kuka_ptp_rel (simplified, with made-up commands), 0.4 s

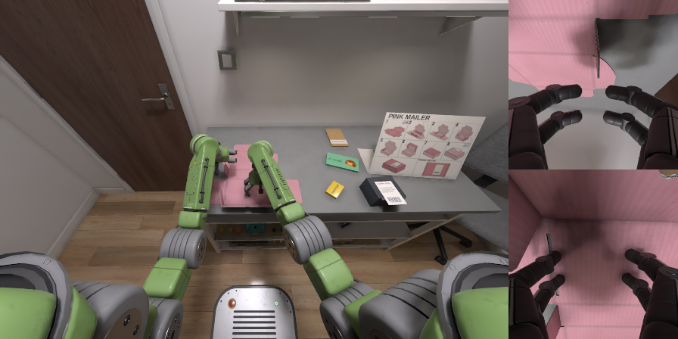R joints -21 4 66 32 45 -127 -27, 538 -23 17, 1 0 -100, -5 100 0, 82, tips 18 -49 146, 18 49 146, -18 49 146, -18 -49 147. L joints -4 0 58 57 32 -94 -60, 676 138 97, 58 -11 -80, 7 99 -8, 26, tips 18 21 131, 18 -21 131, -18 -22 131, -18 21 131. Torso joints 644. Base. Head 0 50. Camera 105 0 687, 64 0 -76, 0 -100 0

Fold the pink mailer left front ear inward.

R: SET_index({index_x 0.0, index_y -1.0, index_z 0.3})
L: PTP_REL {A1 0.11, A2 0.45, A3 -2.36, A4 -0.62, A5 -1.23, A6 3.26, A7 -1.63}
L: GRIP(26.2)
